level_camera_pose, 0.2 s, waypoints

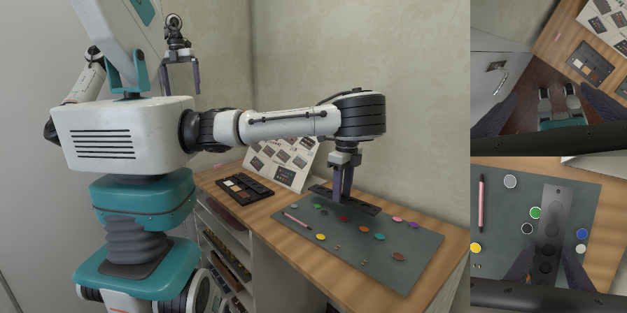R 341 408 684, 1 100 1, 80 -1 59, 52. L -227 44 997, 0 100 0, 97 0 -25, 128. Base. Camera 480, -2 33 94, 100 7 0
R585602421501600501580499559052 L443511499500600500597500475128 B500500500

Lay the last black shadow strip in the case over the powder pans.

R572600428500600500581500559042
